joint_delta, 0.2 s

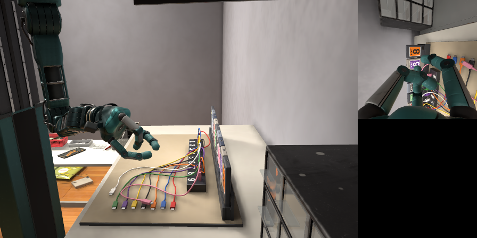R joints 41 1 109 -112 19 -46, 535 -259 186, 88 -16 -44, -35 40 -84, 27, tips 0 30 107, 15 9 152, -15 9 153. Torso joints 731. Base. Camera 759 -858 436, -23 93 -27, 97 24 -3

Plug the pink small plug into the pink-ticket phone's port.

R510497497458579474499i500500501m500499499 B500500500
